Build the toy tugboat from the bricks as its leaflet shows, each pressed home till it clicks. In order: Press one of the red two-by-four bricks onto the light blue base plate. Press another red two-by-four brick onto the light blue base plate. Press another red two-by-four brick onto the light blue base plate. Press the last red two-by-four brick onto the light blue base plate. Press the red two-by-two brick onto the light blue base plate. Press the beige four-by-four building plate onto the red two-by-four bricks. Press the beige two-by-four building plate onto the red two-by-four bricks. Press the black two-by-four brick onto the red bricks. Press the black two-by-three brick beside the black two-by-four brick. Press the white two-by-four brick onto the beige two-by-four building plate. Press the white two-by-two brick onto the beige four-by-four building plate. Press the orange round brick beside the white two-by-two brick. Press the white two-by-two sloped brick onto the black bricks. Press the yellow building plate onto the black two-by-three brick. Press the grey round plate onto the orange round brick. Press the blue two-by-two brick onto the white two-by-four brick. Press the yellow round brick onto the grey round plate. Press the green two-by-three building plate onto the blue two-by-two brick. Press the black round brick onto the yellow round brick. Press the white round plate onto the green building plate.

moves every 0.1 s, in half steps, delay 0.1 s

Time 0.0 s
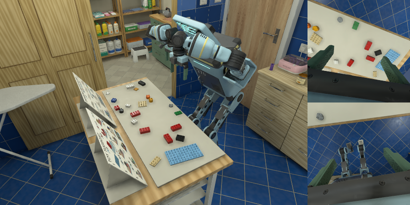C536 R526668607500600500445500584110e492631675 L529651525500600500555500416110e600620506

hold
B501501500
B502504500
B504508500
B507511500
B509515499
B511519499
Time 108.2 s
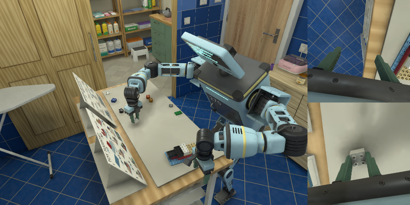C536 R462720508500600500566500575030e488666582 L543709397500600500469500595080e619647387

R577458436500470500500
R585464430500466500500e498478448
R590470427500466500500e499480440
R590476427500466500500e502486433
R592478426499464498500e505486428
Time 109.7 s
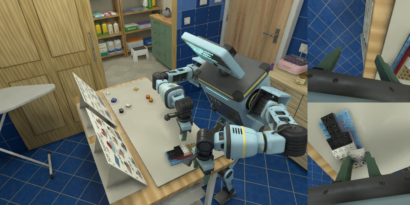C536 R534708450500600501475499597030e505658522 L543710396500600500469500595080e619647387

R535522470497486500500
R517520486500494500500
R507512495500498500500
R502504499
hold
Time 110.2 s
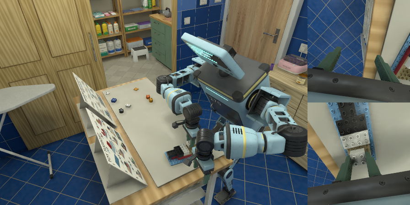C536 R539712446500600500469500595030e508660517 L543709397500600500469500595080e619647387

hold
R500514500
R499526498
R498528501
R498522501
R496516501
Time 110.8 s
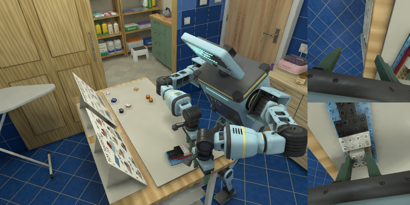C536 R539716446500600500469500595030e508662517 L543709397500600500469500595080e619647387

R494512502
R496508498
R497506495502500499500
R498504494
R500504493
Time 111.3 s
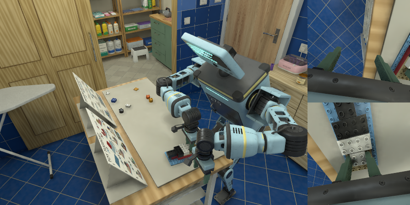C536 R539718446501600501468500595030e508664517 L543709397500600500469500595080e619647387

R500514497
R500524500
R501526502
R500530500
hold
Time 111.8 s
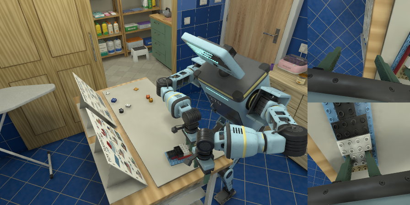C536 R539719445500600500468500595030e508664517 L543709397500600500469500595080e619647387

R500528500
R500518500
R500506500
R500504500
hold
hold
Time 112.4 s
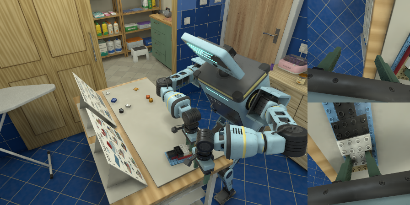C536 R539719445501600500468500595030e508664517 L543709397500600500469500595080e619647387

hold
R500500500
hold
hold
hold
R500500500500500500514
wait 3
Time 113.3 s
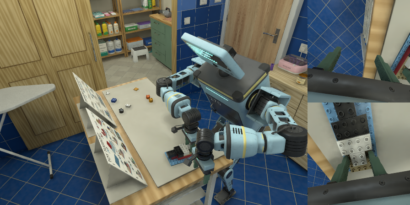C536 R539719445501600500468500595044e508664517 L543709397500600500469500595080e619647387

hold
R500494500
R500484500
R500470500
R501462502
R495470511
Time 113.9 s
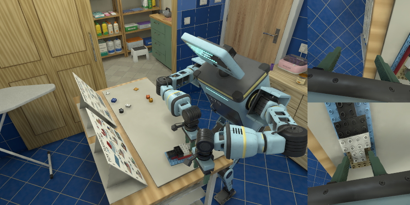C536 R539714445501600500468500595044e508662517 L543709397500600500469500595080e619647387

R489482522
R479490544500502500500
R471494567500504500497
R463496587500506500500
R456498602502506499500
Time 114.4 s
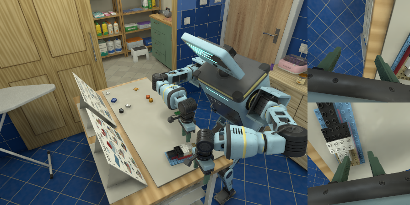C536 R532710460500600499471501596041e499660531 L543709397500600500469500595080e619647387

R454500608502506499500
R452500609502506499500
R452502609501506502500e467500616
R453502611501506502500e477500617
R455502610502506499500e487504617
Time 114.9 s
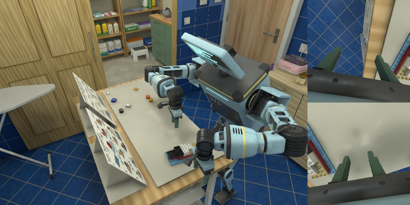C536 R519710489500600499476501597041e488661561 L543709397500600500469500595080e619647387

R454504608502506499500e495510621
R454504608500506500500e506510623
R454504608502506499500e516506623
R454502608503506500500
R454506608503506500500
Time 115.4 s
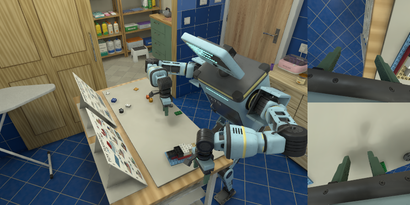C536 R507711516501600500482501598041e489663589 L543709397500600500469500595080e620647387

R453506607500506500500
R453506607500508500500
R454506608
R454506608501506502500
R454508608500508500500
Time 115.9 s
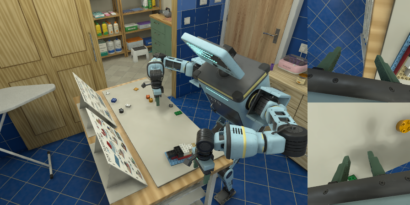C536 R494712545500600499487501599041e502666620 L543709397500600500469500595080e619647387

R453508607502506499500
R453508607503506500500
R455510603501506502500
R461512591500506500500
R468512576500504500500
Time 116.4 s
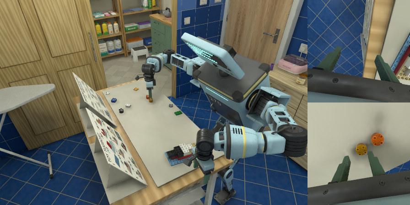C536 R481715576501600499494501600041e524668641 L543709397500600500469500595080e619647387

R476512553501504502500
R486510532
R492506513e505508504 Le500498500
R498502504
hold
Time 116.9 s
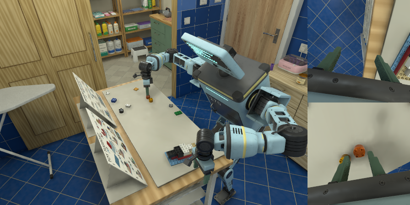C536 R477717585500600500495500600041e528668644 L543709397500600500469500595080e620647387

hold
R500510500
R503520500
R503532500
R503536500
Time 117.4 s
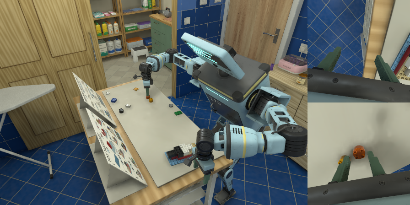C536 R477720585500600500495500600041e528668644 L543709397500600500469500595080e619647387

R500534500
R500524500
R500514500
hold
hold
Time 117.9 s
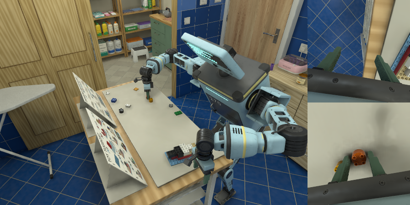C536 R477727585500600500495500600041e529669644 L543709397500600500469500595080e619647387

R500498500500500500460
hold
R500500500
hold
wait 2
R500490500
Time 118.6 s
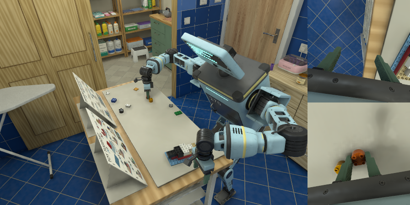C536 R477727585500600500495500600030e529669644 L543709397500600500469500595080e619647387

R502476499
R505458489
R512444475500498500500
R525444448500496500500
R540450421500494500500
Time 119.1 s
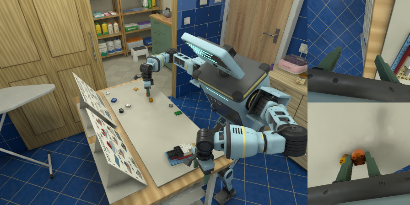C536 R479717581500600500495500600030e526668642 L543709397500600500469500595080e619647387

R548460405502494499500
R549470399500494497500
R551480398499494498500
R552484397499494498500e432484431 Le500500500
R553486394500494500500e429480420
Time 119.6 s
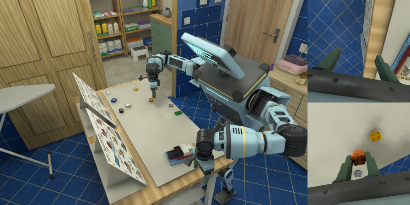C536 R493708555500600500489500599030e508666627 L543709397500600500469500595080e619647387

R552490393498492501500e432478406
R553494394499492498500
R551494396499494498500
R551496396500494500500
R553498394498494501500
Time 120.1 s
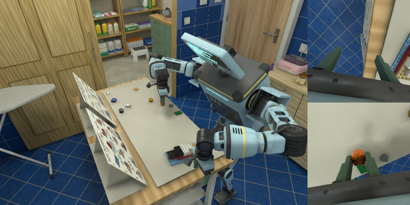C536 R508705526500600501483500598030e492661598 L543709397500600500469500595080e619647387

R552500393497494500500e474482376
R552500393499492498500
R550502394500492500500
R553504394498494501500
R553504394497494500500
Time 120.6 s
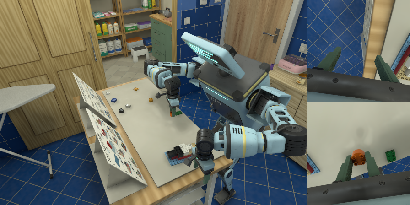C536 R522706497500600501476499597030e488658563 L543710397500600500469500595080e619647387

R553504394499492498500e523492386
R550506394500492500500
R552508393498494501500
R552510393498494501500
R549512399497494500500
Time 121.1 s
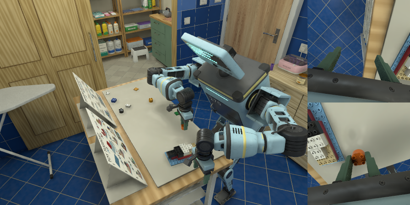C536 R537707468500600501471499596030e498658532 L543709397500600500469500595080e619647387

R541512412497494500500
R534512430500494500500
R523512452
R512510472
R504506488
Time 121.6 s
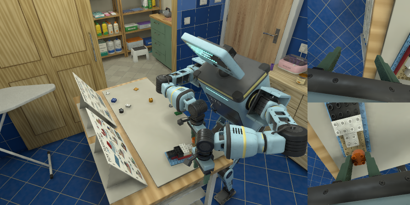C536 R547711449500600501466499594030e509660516 L543709396500600500469500595080e619647387

hold
hold
hold
R498514501
R498528501
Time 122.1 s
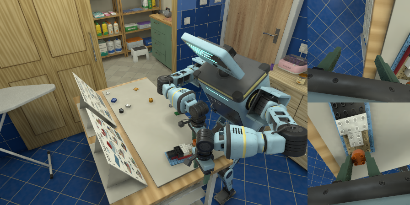C536 R547712448500600500466500594030e509660516 L543709397500600500469500595080e619647387

R498530501
R498522501
R497518502
R494514502
R496506498
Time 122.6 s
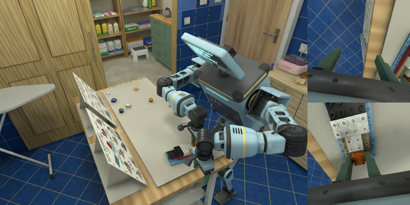C536 R547718448500600500466500594030e508664517 L543709397500600500469500595080e619647387

R497506495
R500504493
R503502493498500501500
R502512499
R501522502
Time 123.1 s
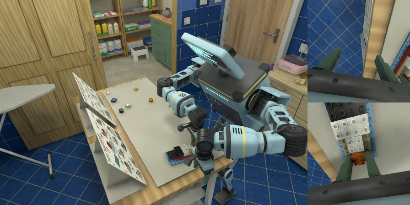C536 R546718448500600501467499594030e509664516 L543709397500600500469500595080e619647387

R501528502499500498500
R501528502
R501530502
R501528502
R501516502
R501504502
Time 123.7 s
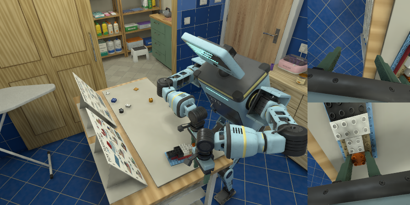C536 R547719448500600499467501594030e508664516 L543709397500600500469500595080e619647387

R501502502
hold
hold
hold
R501502502502500499514
hold
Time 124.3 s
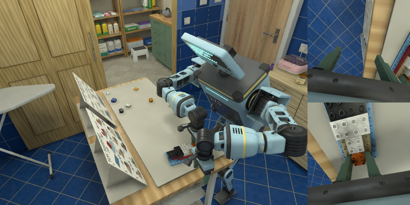C536 R547719448500600500467500594038e508664516 L543709397500600500469500595080e619647387

hold
hold
R500496500
R500488500
R500476500
R500466500
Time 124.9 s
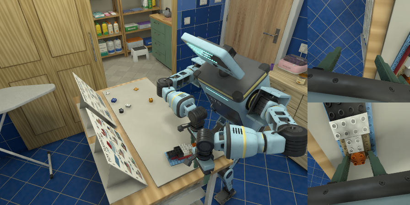C536 R547718448501600500467500594044e508664516 L543709397500600500469500595080e619647387

R498464501e501474502
R491474511500506500500
R481484521500512500500
R465490537500522500500
R450494554500532500507
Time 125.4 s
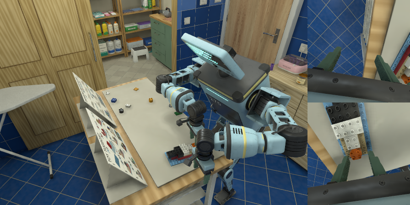C536 R545711450500600500471500596044e507659519 L543709396500600500469500595080e620647387

R436496572500542500500
R424498583500548500500
R420498588500552500500
R418500589503554500500
R420502588503552500500e469494605
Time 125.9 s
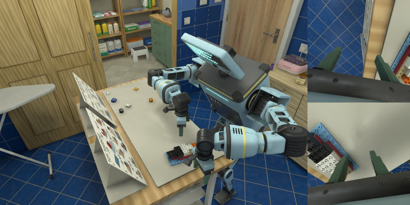C536 R524710472500600499516501599051e492659547 L543709397500600500469500595080e620647387

R420502588500552500500
R418502589500554500500
R418506589502552499500
R417506587503552500500
R419504586503552500500
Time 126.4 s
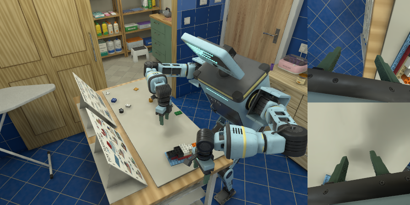C536 R501710496501600499561500579051e488660576 L543709397500600500469500595080e619647387

R420504588500552500500e511502592
R418504589500554500500e516500589
R418504589500554500500
R419506586500552500500
R419506586503552500500
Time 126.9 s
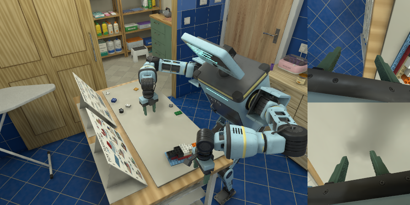C536 R481711518501600499590500544051e491661595 L543709397500600500469500595080e619647387

R419508586503552500500
R419508586500552500500e519504545
R417508587500552500500e520498542
R421510585501550502500
R425512582501548502500
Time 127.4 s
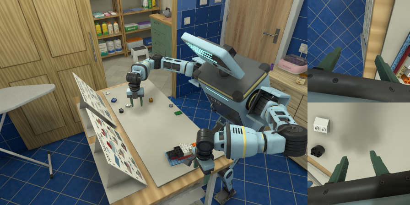C536 R459713541501600499600499496051e497663610 L543709397500600500469500595080e619647387

R435510568501542502500
R448512554500534500500
R465512537500522500500
R481510521501512502500
R491504509
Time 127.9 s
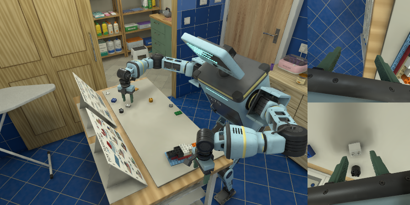C536 R442717559501600500592499461051e498665613 L543709397500600500469500595080e619647387

hold
hold
hold
R502510499
R502520499
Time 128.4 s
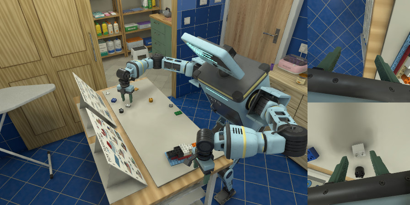C536 R442718560500600500591500460051e498665613 L543709397500600500469500595080e619647387

R501532502
R501536502
R501534502
R500524500
R500512500
